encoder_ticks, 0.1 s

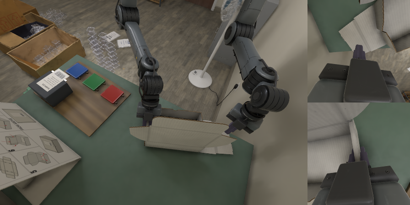R joints 8 7 -29 82 10 -58 21, 550 -121 863, 53 1 -85, 1 -100 0, 13. L joints 14 -3 0 87 -3 -95 -36, 532 210 928, 10 -5 -99, -64 -77 -3, 0. Torso joints 581. Base. Camera 770 -116 1457, -52 2 -85, -10 99 8
2140,2128,1715,2985,2161,1389,2282,13,2202,2012,2048,3034,2012,973,1635,0,581,0,0,2048

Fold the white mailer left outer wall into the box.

2136,2134,1704,2982,2172,1412,2282,4,2190,2021,2055,3035,2051,1002,1685,0,581,0,0,2048
